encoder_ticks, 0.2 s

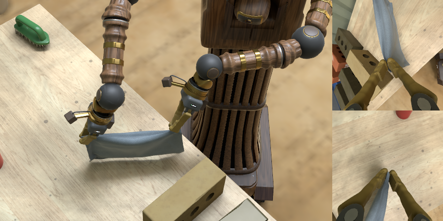R joints 124 29 13 67 -61 -59 -83, 579 -498 145, 6 -42 -90, -99 -13 -1, 2. L joints 92 -15 91 59 -108 -60 -8, 541 -239 170, 41 -42 -81, -91 -14 -39, 1. Torso joints 463. Camera 1375 -229 1422, -58 -2 -82, -5 100 1
3461,2379,2195,2806,1358,1378,1102,2,3093,1874,3080,2715,814,1366,1952,1,463

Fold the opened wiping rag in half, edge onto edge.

3484,2389,2177,2833,1381,1353,1178,1,3099,1873,3052,2716,759,1399,1877,0,460
